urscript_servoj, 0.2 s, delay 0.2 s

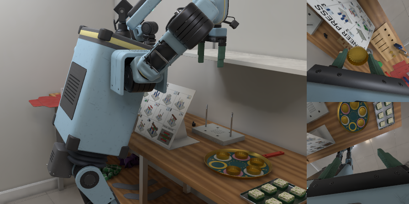R joints 16 121 40 121 -44 100 -133, 290 -320 441, 0 0 -100, 0 -100 0, 110. L joints 121 70 -74 125 110 -109 -77, 349 323 325, 0 1 -100, -69 73 1, 58. Torso joints 466. Base. Camera -418 -1312 603, 42 87 -25, 90 -43 2
servoj([0.2875, 2.1173, 0.6967, 2.1103, -0.7639, 1.7465, -2.3133]) # right
rq_move(0) # right
servoj([2.1113, 1.2207, -1.3002, 2.1865, 1.9162, -1.9104, -1.3483]) # left
rq_move(119) # left
set_torso([0.466])
set_base([0.000, 0.000, 0.0000])

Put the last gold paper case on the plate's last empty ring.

servoj([0.2860, 2.1202, 0.6977, 2.1101, -0.7627, 1.7445, -2.3128]) # right
servoj([2.1106, 1.2225, -1.3004, 2.1860, 1.9147, -1.9101, -1.3509]) # left
rq_move(123) # left
set_base([-0.047, -0.060, -0.0815])
